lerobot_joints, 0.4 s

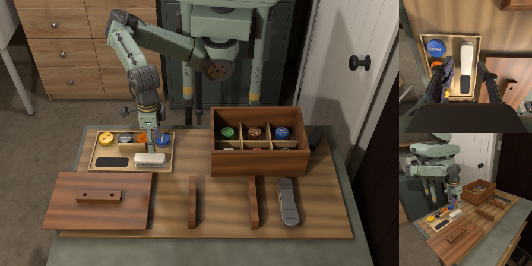R joints 86 112 -72 114 118 -96 -66, 599 -160 119, 1 0 -100, 99 16 1, 52. Torso joints 566. Base. Camera 1466 131 1097, -68 -11 -72, -15 99 -1
{"j1.pos": 86.3, "j2.pos": 112.5, "j3.pos": -72.3, "j4.pos": 113.8, "j5.pos": 117.7, "j6.pos": -95.6, "j7.pos": -66.5, "grip.pos": 44, "t1.pos": 565.8, "forward.pos": 0.0, "left.pos": 0.0, "turn_left.pos": 0.0}

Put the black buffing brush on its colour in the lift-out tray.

{"j1.pos": 81.2, "j2.pos": 113.1, "j3.pos": -62.6, "j4.pos": 118.5, "j5.pos": 123.7, "j6.pos": -100.6, "j7.pos": -61.3, "grip.pos": 46, "t1.pos": 566.0, "forward.pos": 0.0, "left.pos": 0.0, "turn_left.pos": 0.0}
